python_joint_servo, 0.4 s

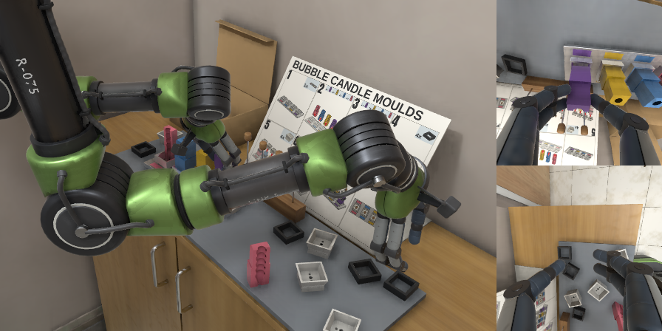R joints 46 2 107 29 -66 131, 459 -542 173, 17 -18 -97, -98 3 -18, 41, tips 0 -30 145, 12 29 147, -12 28 146. L joints -52 21 74 -45 -109 -44, 500 -119 133, 42 -2 -91, 8 100 1, 26, tips 0 22 145, 12 -20 146, -12 -22 146. Torso joints 837. Base. Camera -137 -716 678, 65 54 -54, 65 -76 3
right.servo_j([0.797, 0.031, 1.863, 0.498, -1.145, 2.292])
right.gripper.move(0.041)
right.move_thumb(0.000, -0.030, 0.145)
right.move_index(0.012, 0.029, 0.147)
right.move_middle(-0.012, 0.028, 0.146)
left.servo_j([-0.900, 0.365, 1.298, -0.792, -1.896, -0.762])
left.gripper.move(0.026)
left.move_thumb(0.000, 0.022, 0.145)
left.move_index(0.012, -0.020, 0.146)
left.move_middle(-0.012, -0.022, 0.146)
torso.move(0.837)
base.move(0.000, 0.000, 0.000)

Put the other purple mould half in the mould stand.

right.servo_j([0.801, 0.037, 1.853, 0.479, -1.125, 2.302])
right.move_thumb(0.000, -0.029, 0.145)
right.move_index(0.012, 0.028, 0.146)
left.servo_j([-0.899, 0.365, 1.297, -0.790, -1.892, -0.760])
left.gripper.move(0.011)
left.move_thumb(0.000, 0.016, 0.143)
left.move_index(0.012, -0.015, 0.144)
left.move_middle(-0.012, -0.016, 0.144)
